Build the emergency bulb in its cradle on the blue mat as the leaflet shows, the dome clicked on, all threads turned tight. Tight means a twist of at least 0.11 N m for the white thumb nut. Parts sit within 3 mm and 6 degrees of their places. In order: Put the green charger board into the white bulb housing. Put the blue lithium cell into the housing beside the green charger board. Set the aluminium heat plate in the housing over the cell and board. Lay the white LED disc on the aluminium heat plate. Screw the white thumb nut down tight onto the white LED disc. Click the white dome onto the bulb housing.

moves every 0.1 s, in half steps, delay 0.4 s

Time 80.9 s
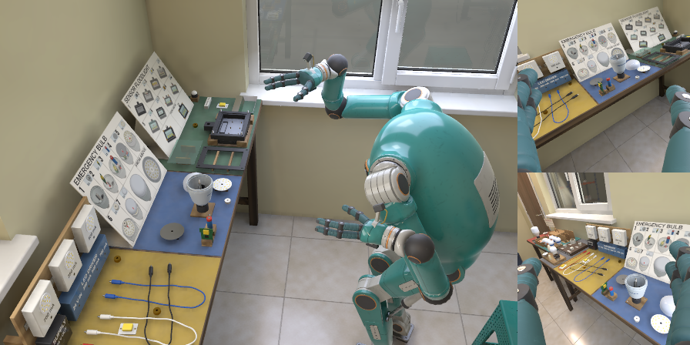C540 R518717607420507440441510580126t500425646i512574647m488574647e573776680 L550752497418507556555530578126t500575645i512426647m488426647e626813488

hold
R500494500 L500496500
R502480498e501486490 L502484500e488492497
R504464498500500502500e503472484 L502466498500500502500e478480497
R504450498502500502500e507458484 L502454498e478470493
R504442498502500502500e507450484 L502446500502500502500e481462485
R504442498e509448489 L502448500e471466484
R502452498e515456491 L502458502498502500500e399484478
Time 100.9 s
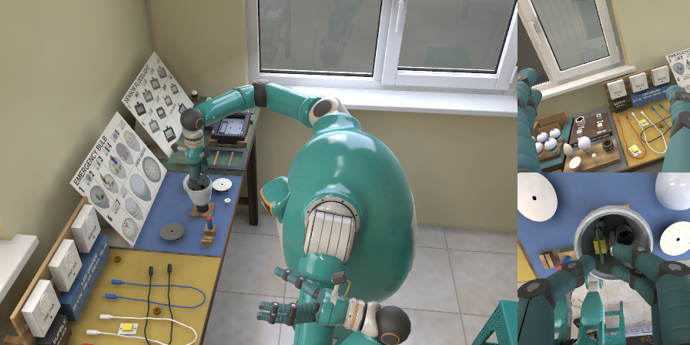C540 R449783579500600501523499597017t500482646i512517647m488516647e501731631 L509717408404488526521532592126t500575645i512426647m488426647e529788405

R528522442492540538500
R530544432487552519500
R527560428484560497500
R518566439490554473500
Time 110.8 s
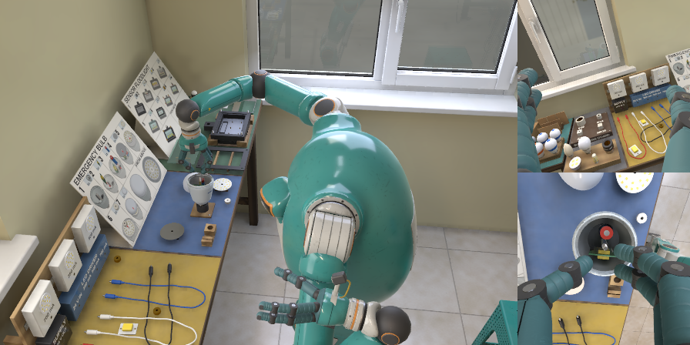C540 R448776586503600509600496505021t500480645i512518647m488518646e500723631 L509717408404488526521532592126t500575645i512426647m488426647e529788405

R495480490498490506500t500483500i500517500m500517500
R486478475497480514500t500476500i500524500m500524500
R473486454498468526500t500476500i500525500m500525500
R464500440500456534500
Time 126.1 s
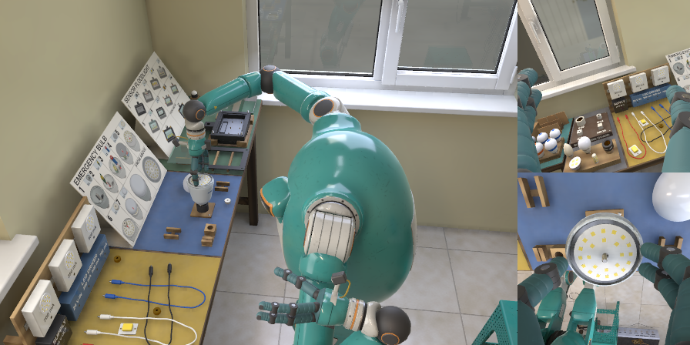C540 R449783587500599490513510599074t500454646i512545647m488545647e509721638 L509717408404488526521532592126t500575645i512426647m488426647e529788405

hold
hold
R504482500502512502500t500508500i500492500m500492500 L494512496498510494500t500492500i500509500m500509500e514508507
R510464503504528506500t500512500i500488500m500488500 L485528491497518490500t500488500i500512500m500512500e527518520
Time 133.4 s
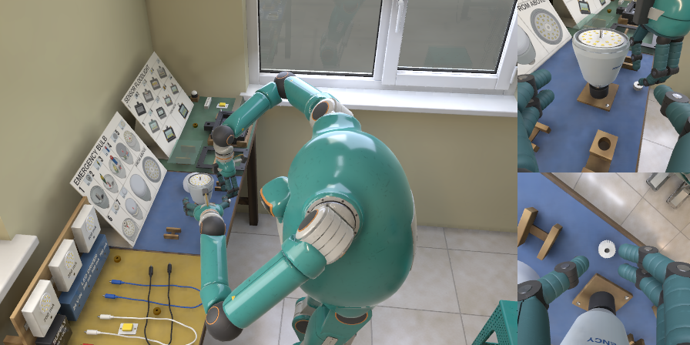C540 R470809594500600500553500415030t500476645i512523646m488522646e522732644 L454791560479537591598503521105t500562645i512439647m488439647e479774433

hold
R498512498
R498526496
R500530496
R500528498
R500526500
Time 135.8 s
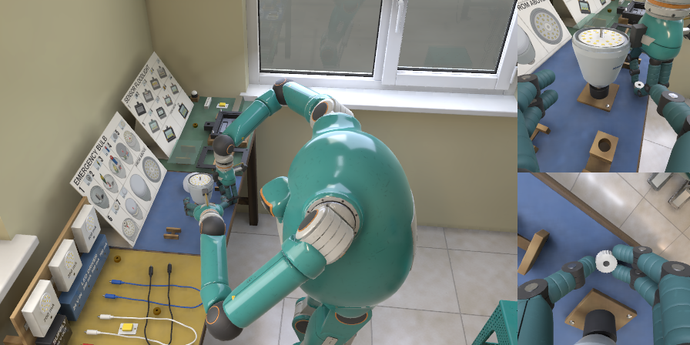C540 R470818593500600500554500416014t500485644i512516645m488515645e521737642 L454791560479537591598503521097t500558646i512443647m488443647e480774433

R508458504500450500500i500494498
R512454505502428500500
R512450505502410500500
R512452505500402500500
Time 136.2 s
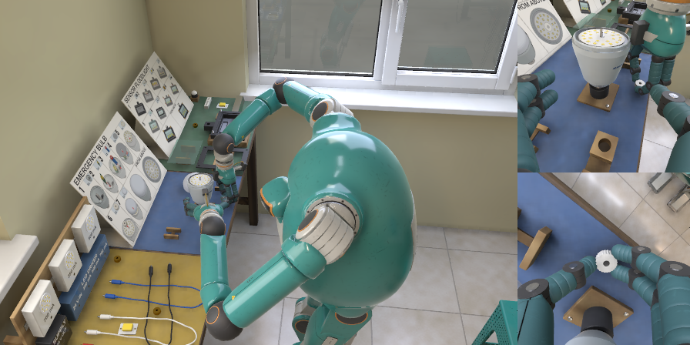C540 R470815594500600500562500421013t500485644i512516646m488514646e522735643 L454791560479537591598503521097t500558646i512443647m488443647e480774433

R510458505500408500500
R508464502500416500500e506466504
R504468500500420500500
R502470500502422500500
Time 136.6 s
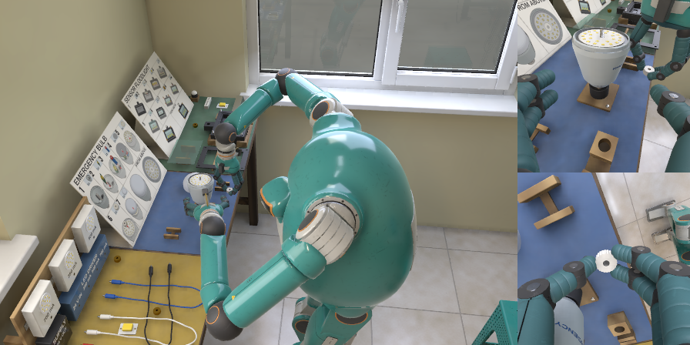C540 R472804595500600500596500473013t500485644i512516646m488514646e524727645 L454791560479537591598503521097t500558646i512443647m488443647e480774433

R498466500502416500500
R494464498500408500500
R492464496500402500500
R488464495500398502500
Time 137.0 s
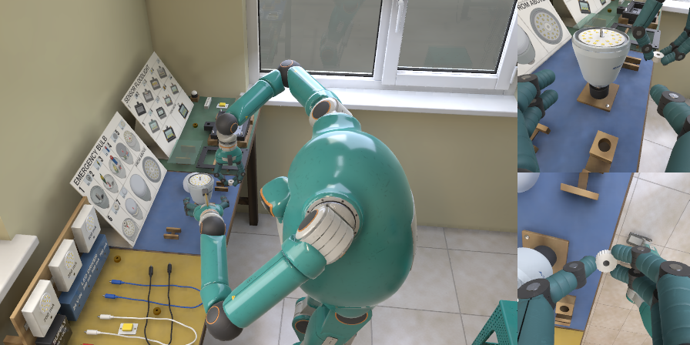C540 R474797595500600500594500533013t500485644i512516646m488514646e525721646 L454791560479537591598503521097t500558646i512443647m488443647e480774433

R486466493502398502500
R483468491502398500500e484486495
R481470491502398500500
R479470489500398500500 L500502502
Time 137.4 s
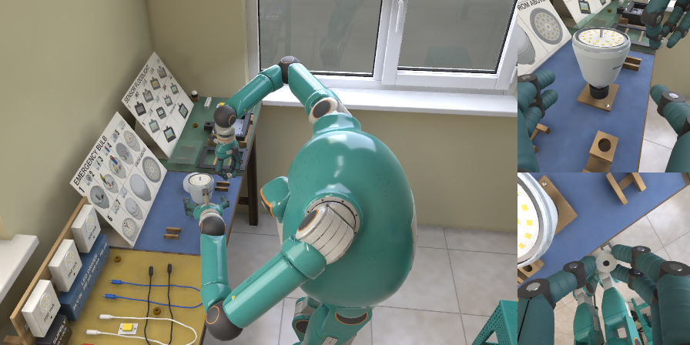C540 R472789594500600500549500587013t500485644i512516646m488514646e524718646 L454791560479537591598503521097t500558646i512443647m488443647e480774433

R477472489500398500500 L495506516
R473474486500398502500 L490514531
R471476486502396502500 L485518543
R467478484502396502500 L483522549
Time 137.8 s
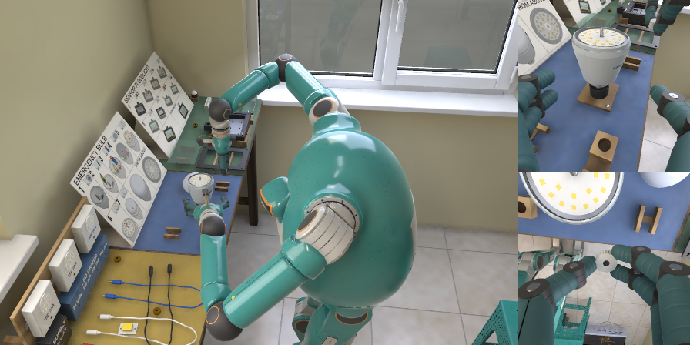C540 R468782592500600500475500597013t500485644i512516646m488514646e521715644 L454791560479537591598503521097t500558646i512443647m488443647e480774433

R463482484502398500500e465498482 L485524553498500500500
R461486482502398500500e463498480 L485522553
R457494477500398502500 L483522553
R455504477500404502500 L483522549498498502500
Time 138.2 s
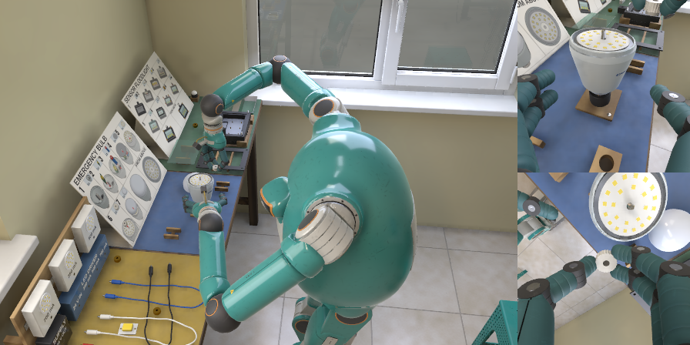C540 R461777589499600500415500552013t500485644i512516646m488514646e515716641 L451795569480537591598503521097t500558646i512443647m488443647e478775442

R465520484502422500500 L488518539
R479528491502444500500 L490512527
R490520495500470502500 L495506516
hold
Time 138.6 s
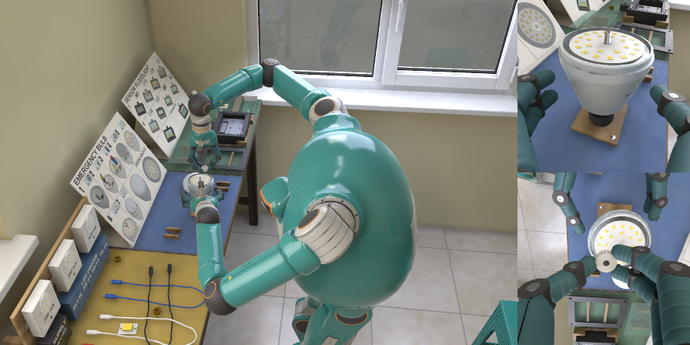C540 R452776585500600499402500481013t500485644i512516646m488514646e506717636 L448799580479538590598503521097t500558646i512443647m488443647e477774454

hold
hold
Lt500495500i500504500m500504500
Lt500487500i500511500m500511500
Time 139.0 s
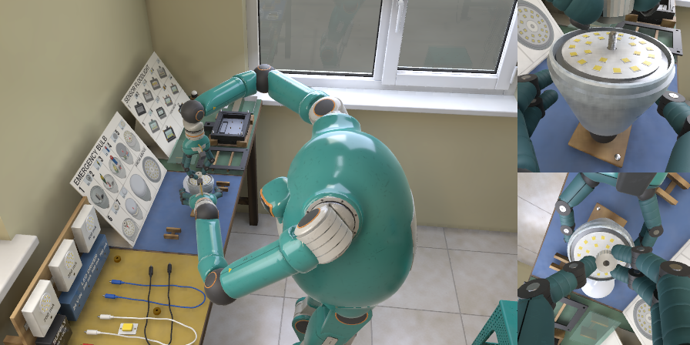C540 R449780584500600500410499455013t500485644i512516646m488514646e504720635 L447801584479538590598504521097t500558646i512443647m488443647e476773458

Li500512500m500512500
Li500512500m500512500
Lt500508500i500512500m500512500
Lt500505500i500501500m500501500
Lt500494500i500503500m500502500
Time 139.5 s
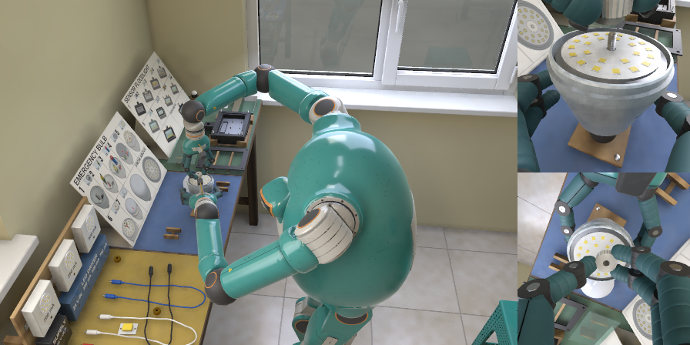C540 R449780584499600500410499456013t500485644i512516646m488514646e504720635 L447801584479538590598504521083t500550646i512450647m488450647e477774458

Lt500481498i500513498m500511498
Lt500480498i500515498m500514498
L498500496504500500500t500482498i500518498m500513498
L498500494510500499500
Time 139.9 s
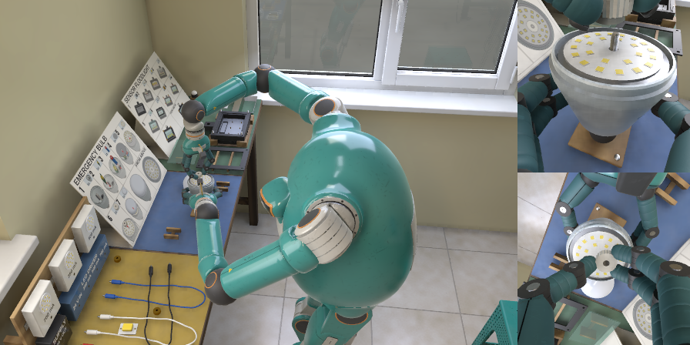C540 R449780584499600500410499456013t500485644i512516646m488514646e504720635 L447801584479538590598504522076t500552646i512458647m488459647e477774458

L500500494510500499500
L500500494510500501500
L500502494510500501500
L498502494510500499500
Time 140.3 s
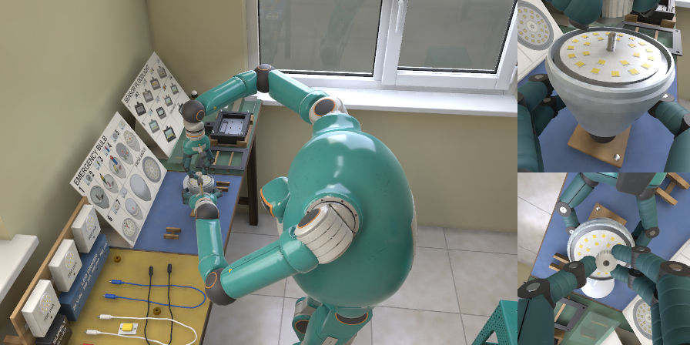C540 R449780584499600500410499456013t500485644i512516646m488514646e504720635 L447801584479536591598503522070t500547645i512458647m488461646e477774457

hold
Rt500508497i500493498m500495499 L500500498502500500500
hold
hold
